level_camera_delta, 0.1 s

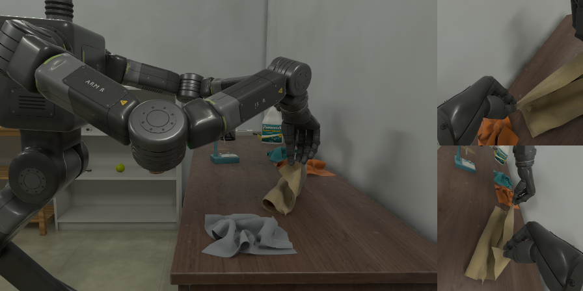R 182 186 836, 0 100 0, 50 0 87, 0, tips 15 38 126, 21 51 126, 5 54 128, -13 47 122, -28 49 109. L 257 199 1043, 5 100 -1, -95 5 32, 0, tips 15 -39 125, 21 -51 126, 4 -50 126, -12 -47 121, -28 -49 109. Base. Camera 1108, 0 18 98, 100 -1 0

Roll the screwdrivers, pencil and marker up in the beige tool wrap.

R489495503500500500500t503527490i499489495m500489495r500501500 L491496504500500500500t502476490i499514494m501506497r500500500l500500500 B500500500
